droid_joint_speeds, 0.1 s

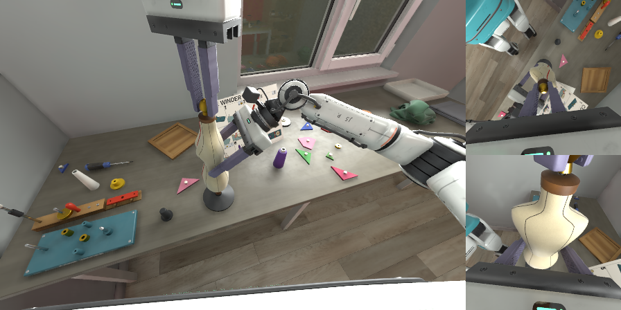R joints 69 35 -68 99 -73 64 -44, 432 37 1011, -13 75 -65, 99 17 0, 86. L joints 118 14 -86 80 -64 104 -143, 433 33 1180, 0 -1 -100, 55 83 0, 24. Torso joints 386. Base. Camera 147 -5 1352, 66 -4 -75, -6 -100 0

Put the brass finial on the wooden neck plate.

[0.00, -0.01, 0.00, 0.00, 0.00, 0.00, 0.01, 0.41, -0.14, 0.00, 0.20, 0.00, -0.14, 0.13, -1.30, 1.00, 0.000, 0.000, 0.000, 0.00]
